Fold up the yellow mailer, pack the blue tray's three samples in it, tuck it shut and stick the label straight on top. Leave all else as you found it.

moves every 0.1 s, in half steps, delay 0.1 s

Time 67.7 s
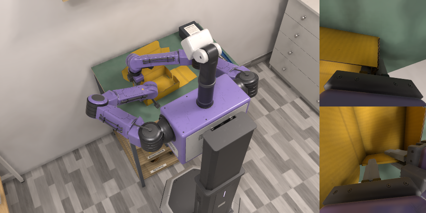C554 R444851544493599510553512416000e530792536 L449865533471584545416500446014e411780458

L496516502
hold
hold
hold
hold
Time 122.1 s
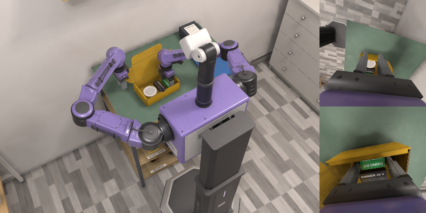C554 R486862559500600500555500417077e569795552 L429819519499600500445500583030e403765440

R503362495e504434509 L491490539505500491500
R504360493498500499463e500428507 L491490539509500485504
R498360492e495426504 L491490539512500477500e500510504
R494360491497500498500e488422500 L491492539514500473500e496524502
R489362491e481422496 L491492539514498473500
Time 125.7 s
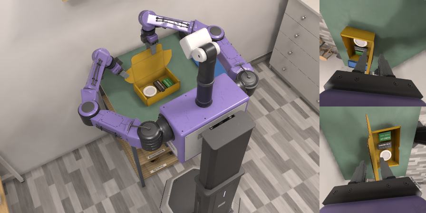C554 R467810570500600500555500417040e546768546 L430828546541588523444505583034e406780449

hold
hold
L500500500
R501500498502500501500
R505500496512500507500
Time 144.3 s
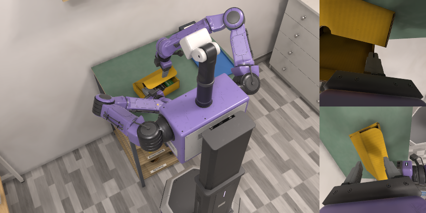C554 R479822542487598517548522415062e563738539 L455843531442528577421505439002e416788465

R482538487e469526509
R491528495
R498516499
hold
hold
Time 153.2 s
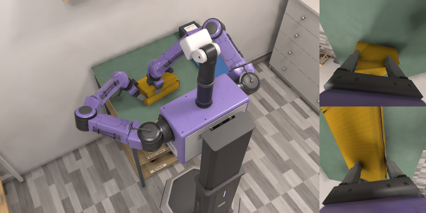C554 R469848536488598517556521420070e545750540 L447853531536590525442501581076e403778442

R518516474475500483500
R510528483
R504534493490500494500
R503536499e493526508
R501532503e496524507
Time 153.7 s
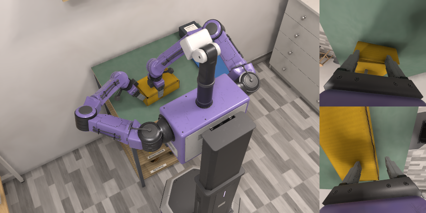C554 R472852532495600507557509418070e545753541 L447853531536590525442501581076e403778442

R501528503
R501524503
hold
hold
hold
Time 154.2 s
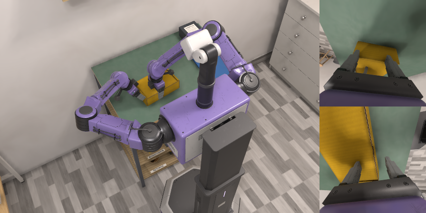C554 R472854532494600508557510418070e544755542 L447853531536590525442501581076e403778442

R501500503 L501506503
R501476505 L502484504496500507460
R509442517 L501454510490500517460e512458523
R519414530497500498460 L504426521482500529460e527434552
R539412552498500499460 L507412535476502539465e546424579
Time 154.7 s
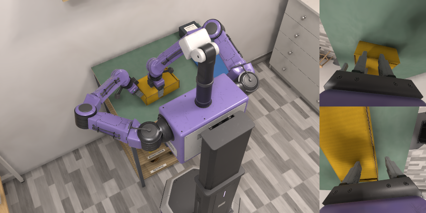C554 R472847534496600506557507418068e548751542 L447849532530593521442501581032e404774445

R556430574500500500460 L509416550471502543500
R567456594500500500489e585492526 L510432569469502544500
R570472605e587504527 L508446580470500542500
R573480607e583512525 L509464562479500531500
R574480606e580512518 L507480535489500519500
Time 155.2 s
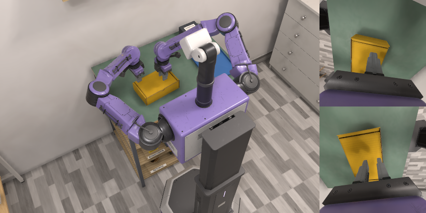C554 R484837551496600506557507418026e564749546 L449835544503600501442501582000e420761466

R575480604e576512513
R572478602e571514510
R571480603e565514509
R570482601e557514506
R553490574
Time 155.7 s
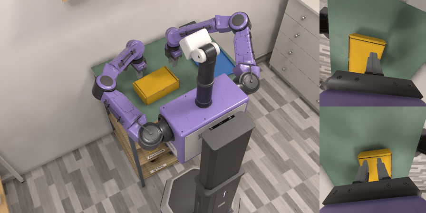C554 R497833570496600506557508418026e576751548 L449834545500600500442500582000e423761468

R532494540
hold
L498500499
hold
hold
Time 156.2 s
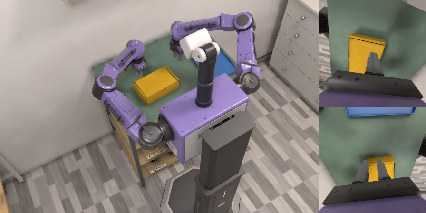C554 R503832577496600506557507418026e581752548 L449834545500600500442500582000e423761468

hold
hold
R499500497 L501500498
R499498495
L503500499
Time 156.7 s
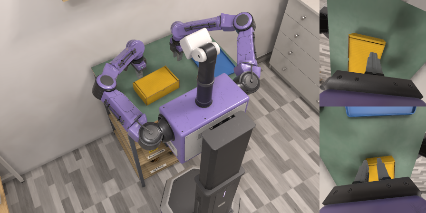C554 R503832577496600506557507418026e581752548 L450834546500600500442500582000e423761468

hold
R501500498
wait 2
R500498500 L500496500
R500486500e500486500 L500484500e500486500
R500466500e500468500 L500466500e500468500
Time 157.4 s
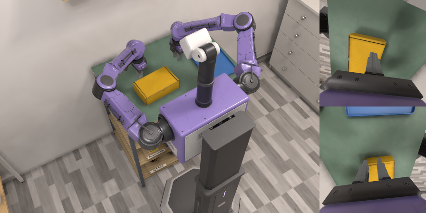C554 R503832576496600506557507418026e581752548 L450834546500600500442500582000e423760468

R500446500e500450500 L500446500e500450500
R501432498e501440498 L498432499e501438498
R501436498e501440498 L499436497e501440498
R501442498e500444500 L498442499e500444500
R500446500e499446502 L500446500e500446500
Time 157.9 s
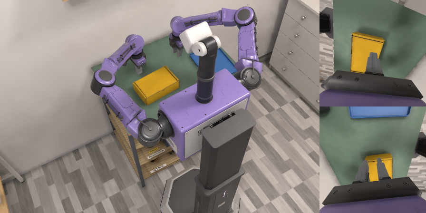C554 R503821576496600506557508418026e581741548 L450823546500600500442500582000e423749468

R500450500e499446502 L500452500e499448502
R500462500e496456502 L500464500e499458502
hold
hold
hold
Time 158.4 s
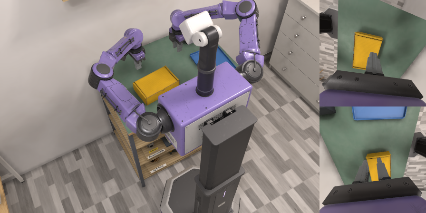C554 R503813576496600506557508418026e581733548 L450816545500600500442500582000e423742468

hold
hold
hold
hold
R498502499499502502500
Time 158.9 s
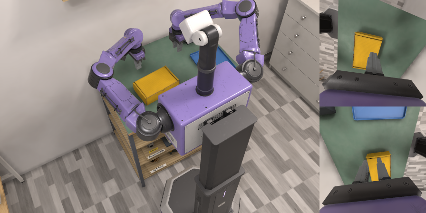C554 R503813576496600506557507418026e581733548 L450815546500600500442500582000e423742468

R490510497495510509500
R480520495490522517500
R466530491482536529500
R454538491474550538500e522544513
R446544493467566548500e530558516
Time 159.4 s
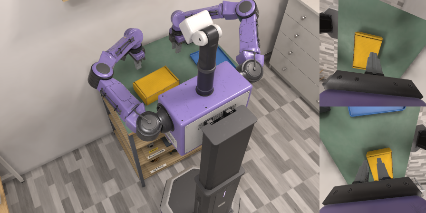C554 R500816576489599503549507413026e582735549 L450815546500600500442500582000e423742468

R442546503460582555500e540568515
R441542516453596563500e547576512
R448538536446608566500e555576505
R460534558441616570500e561580500
R483530583438624572500e564582494
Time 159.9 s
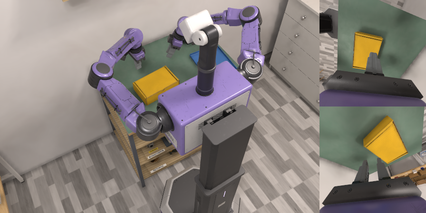C554 R488825577448585493489486402026e591751552 L450815546500600500442500582000e423742468

R510528607438630572500e570582489
R544528627438632572500e573576479
R581530640439632573500e575570473
R616532645445628572500e574562467
R646534642451624569500
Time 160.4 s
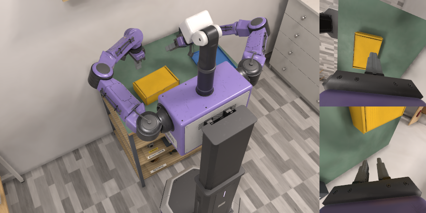C554 R491830596420557520442438447026e601763549 L450815546500600500442500582000e423742468

R665532630461616565500
R675530613468606560500
R676528592477594554500
R666522573484580546500
R643516554491564539500
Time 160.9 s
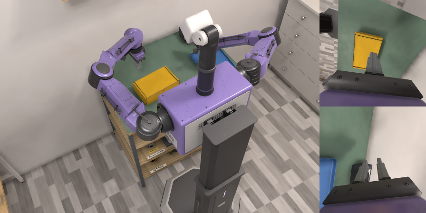C554 R524837623436535569465407514026e615772541 L450815546500600500442500582000e423742468

R615512537494550529500
R580508523498534520500
hold
R519502504
hold
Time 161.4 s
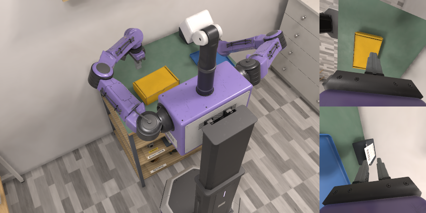C554 R543839629453528584486404524026e619772539 L450815546500600500442500582000e423742468

hold
hold
R495528520507500504500 L501522503500502500500
R489554542515500507500e444554522 L500546504
R476566567520500510500 L499570506500504500500
R464558579522500511500 L498578508500504500500
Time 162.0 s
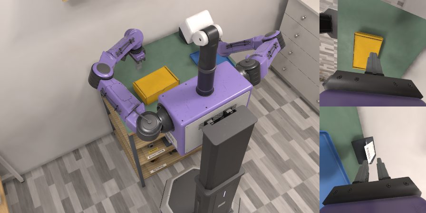C554 R543842631453525585488403522026e616775540 L450818546500600500443500582000e423743469

R462538571515500509500 L499580509500506500500
R467520555 L499574506e507544516
R477506538 L500554504e504538509
R484500526
R490500517
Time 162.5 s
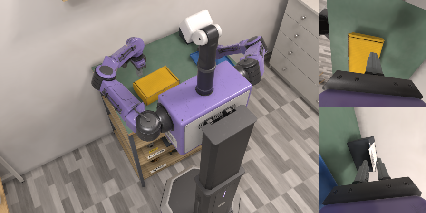C554 R537850645452514587493401512026e598787545 L449833547500600500445500584000e424752472

R495500509
hold
R500498500500500500474
hold
hold
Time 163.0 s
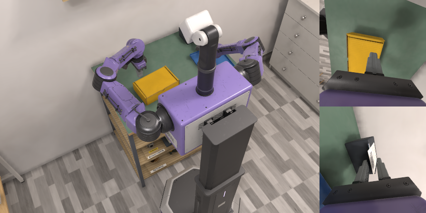C554 R536850646452514587493401512004e597787546 L450834548500600500445500584000e424752472

hold
L500500500
R502498501493502496500
R502490501486502492500
R503482499479502488500
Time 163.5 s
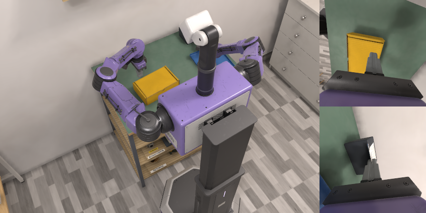C554 R536849646452514587493401512000e597787546 L450834547500600500445500584000e424752472

R504472498479500488500
R504466493478500487500
R506458490479500488500
R508444484484500492500
R510432480
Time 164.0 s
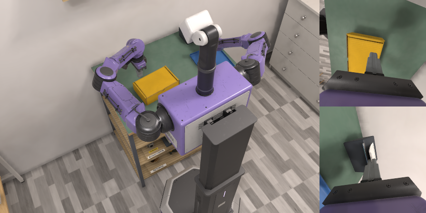C554 R536844646454530584485405526000e603779546 L450834547500600500445500584000e424752472

R515420472
R517418468
R515436472
hold
hold
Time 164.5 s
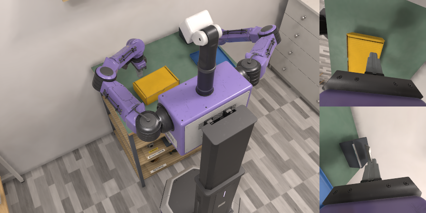C554 R539830641455534582484406530000e613768543 L450834547500600500445500584000e424752472

hold
R499500502
hold
hold
hold
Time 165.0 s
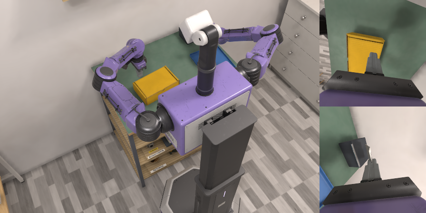C554 R539829640455534582484406530000e614767543 L450834548500600500445500584000e424752472

R500498500 L498498499
R500498500
hold
L499500497
hold
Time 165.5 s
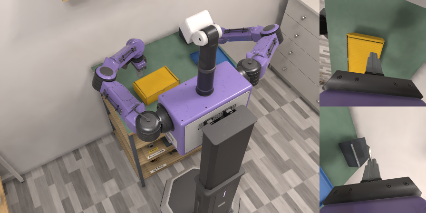C554 R539828640455534582484406530000e615767543 L449834547500600500445500584000e424752472

hold
hold
R476500462
R452500424500498500500
R431500390
R424498379
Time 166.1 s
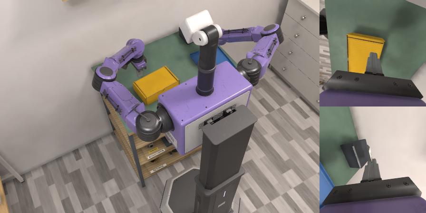C554 R535828634454534582484406530000e616766542 L449834547500600500445500584000e424752472

R423500376500498500500e500500500
R423500376500496500500e493508503
R424502379
R422500378500496500500
R422500378
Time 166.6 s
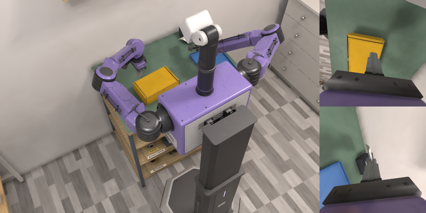C554 R520828609453534581483406530000e614766543 L449834547500600500445500584000e424752472

R423500376500496500500
R423502376
R422502378
R421502380500498500500e419522530
R418502380e408528528
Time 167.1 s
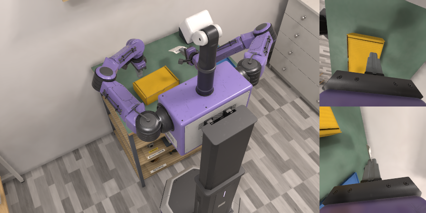C554 R505829585451534581482406529000e602768549 L449834547500600500445500584000e424752472

R415506381500496500500
R413510384
R410512387500496500500
R407516390
R404518393500498500500e362540492
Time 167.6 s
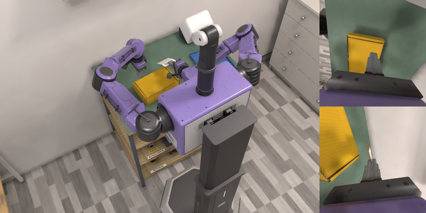C554 R488830562450534580482406529000e580774553 L449834547500600500445500584000e424752472

R408520400500498500500
R432514426
R462508458500498500500
hold
hold
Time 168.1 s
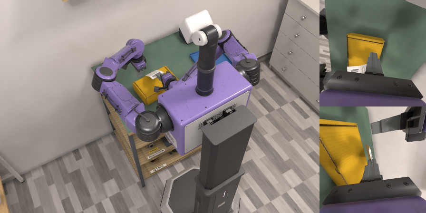C554 R474833547449534579481406528000e562779550 L449834547500600500445500584000e424752472

hold
hold
hold
hold
R500500500
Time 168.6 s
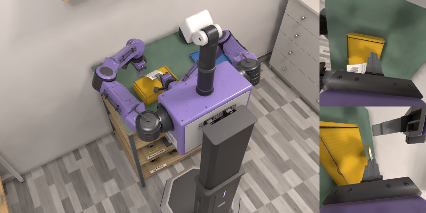C554 R474833547449534579481406528000e562779550 L449834547500600500445500584000e424752472

hold
hold
R499520502
R499536502500498500500 L503500502
R500544500 L524510519
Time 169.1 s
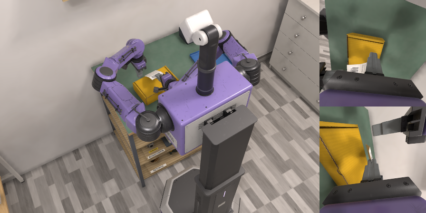C554 R474833547449534579481406528000e562779550 L449834547500600500445500584000e424752472

R502540497 L549522539
R505534491 L569534556
R508534491 L575542562
R509534489 L566556554501498498500
R507536488 L552568541e568564539
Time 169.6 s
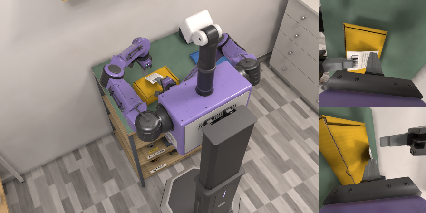C554 R474842546448534578481406528000e561784548 L459839555500600499445500584000e436758481

R506536490 L533570527
R503532490 L518560513
R504522493 L506546506502500501500
R502512497 L500534500
L500526500
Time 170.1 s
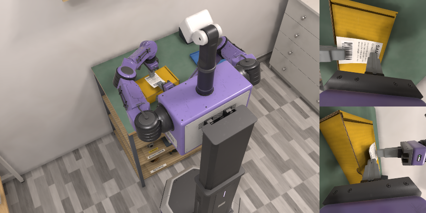C554 R475848544448534578481406528000e560787547 L465851560500600500445501583000e443767484

L500522500
L500520500
hold
hold
hold
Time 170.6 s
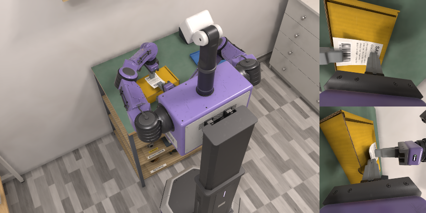C554 R475848544448534579482406528000e560787547 L465852560500600501445499583000e444767484

R501500498498500499510
R501500498498500499509
R500500500
hold
R501502498
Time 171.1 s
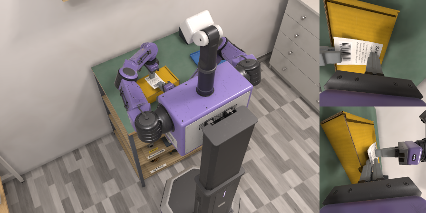C554 R476848544448534578481406529008e560787547 L465852560500600501445499583000e444768484

R509500489e503506499
R516498477496500495500
R522494471484500488500
R533482485477500484521
R553464513476500486500
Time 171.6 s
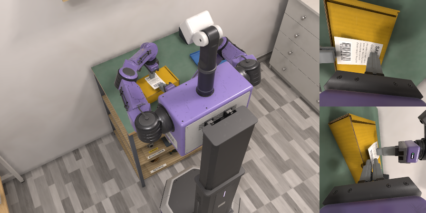C554 R478848540449539577478408532010e561787547 L465852560500600501445499583000e444768484

R572452548481500489500 L500506500
R584450574486500492500e637442524 L500486500
R586456589488500493500 L506472490498500499528
R586464597488500493500 L519462472
R586468597488500493500 L533466450
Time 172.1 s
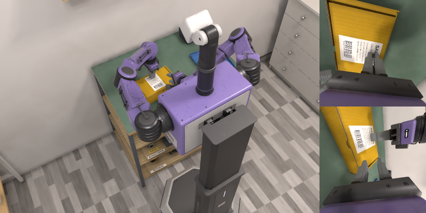C554 R494839553453552571471415544029e586775552 L466849559500600500445500583028e442764484

R585470596488500493500 L543484428
R584472597488500493500 L543504433e465478481
R584474600490502494500 L531522453e478498489
R584474600489502491500e608470449 L514532476
R584472600489500491500 L505534491
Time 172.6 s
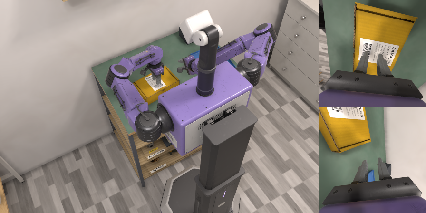C554 R511833572456560567467420550029e611766545 L472849548500600500445500583028e436760481

R571476583490500494500 L502532497
R547484554 L501528498
L501522498
hold
hold
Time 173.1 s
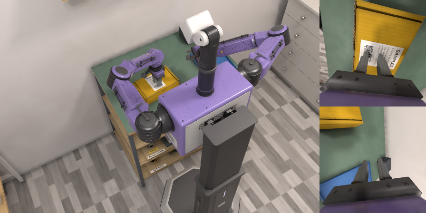C554 R520830582457564564465423553029e621764538 L473852548500600501445499583028e437762481

hold
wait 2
R499504506
R499506506
hold
hold
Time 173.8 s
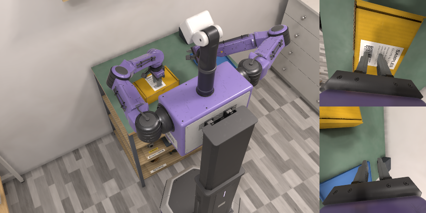C554 R520830582457564564465423553029e621764539 L473852548499600502445498583028e437762481

hold
L499494497
L498468496
L486430492
L469398481498500499532e458434470
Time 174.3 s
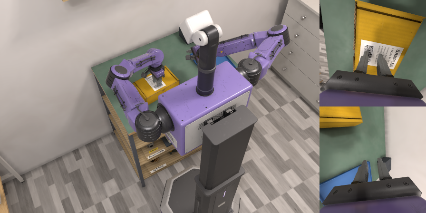C554 R520831583458564564465423554029e621764539 L473851548500600500445500583028e436761481

L445398460e437434453
L420416442e423442437
R498500499 L402436434e417452424
L391448429e416458412
L388454426e420468407
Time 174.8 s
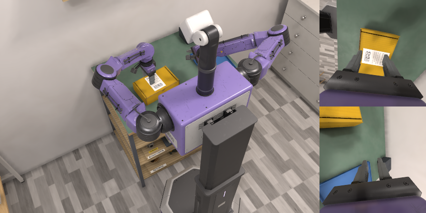C554 R520830583457564564465423554029e621764539 L458833538500600501445500583060e421747469

L388456423e426472402
L388456423e433478399
L393460426e443480400
L423472446e462488428
L456486469e480496460
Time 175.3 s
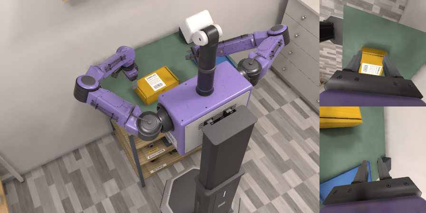C554 R520830583457564564465423554029e621764539 L438825525500600501445500583060e410743453

hold
hold
hold
hold
hold
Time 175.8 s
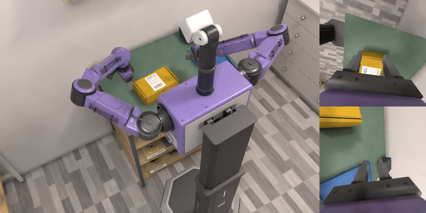C554 R520830583457564564465423554029e621764539 L435824523500600500445500583060e407743448

L498500499
L498500499
hold
hold
hold
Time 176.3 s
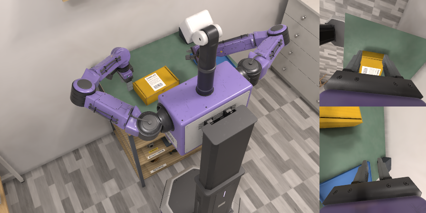C554 R520830583457564564465423554029e621764539 L435824522500600500445500583060e407743447

hold
hold
hold
hold
hold
